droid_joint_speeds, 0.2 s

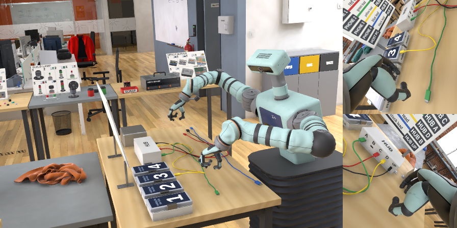R joints 92 104 -67 124 102 -74 71, 499 -328 131, 0 0 -100, 100 0 0, 15, tips 14 20 91, 14 59 92, 5 37 62. L joints 81 85 -55 111 113 -67 25, 540 234 101, 0 0 -100, -76 65 0, 12, tips 14 -22 91, 14 -58 92, 5 -36 62. Torso joints 159. Base. Camera 1011 1408 696, -26 -93 -28, -96 28 -5

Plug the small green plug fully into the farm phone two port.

[0.00, -0.01, 0.00, 0.00, 0.00, 0.00, 0.00, 0.82, 0.000, 0.000, 0.000, 0.000, 0.000, 0.000, 0.000, 0.000, 0.000, -0.18, 0.32, -0.07, 0.28, -0.50, 0.24, 0.70, 0.85, 0.000, 0.000, 0.000, 0.000, 0.000, 0.000, 0.000, 0.000, 0.000, 0.000, 0.000, 0.000, 0.00]
